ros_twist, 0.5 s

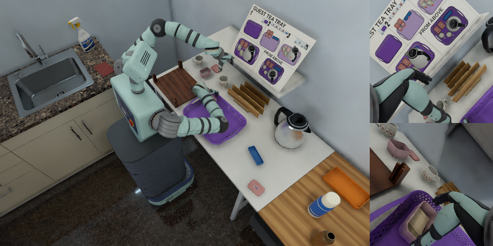R 485 -13 61, 0 0 -100, 100 4 0, 81, tips 13 -13 102, 17 92 102, 3 93 104. L 550 -71 352, 0 0 -100, -100 0 0, 80, tips 13 7 104, 18 -86 105, 3 -85 105. Base. Camera -168 -834 1318, 26 50 -83, 82 -56 -8

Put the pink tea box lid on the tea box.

right_twist: {linear: {x: -0.044, y: -0.175, z: 0.052}, angular: {x: 0.00, y: 0.00, z: -0.42}}
right_gripper: {position: 0.080}
right_thumb: {thumb_x: 0.000, thumb_y: 0.000, thumb_z: 0.000}
right_index: {index_x: 0.000, index_y: 0.000, index_z: 0.000}
right_middle: {middle_x: 0.000, middle_y: 0.000, middle_z: 0.000}
left_twist: {linear: {x: 0.000, y: 0.000, z: 0.000}, angular: {x: 0.00, y: 0.00, z: 0.00}}
left_gripper: {position: 0.079}
left_thumb: {thumb_x: 0.000, thumb_y: 0.000, thumb_z: 0.000}
left_index: {index_x: 0.000, index_y: 0.000, index_z: 0.000}
left_middle: {middle_x: 0.000, middle_y: 0.000, middle_z: 0.000}
cmd_vel: {linear: {x: 0.000, y: 0.000}, angular: {z: 0.000}}
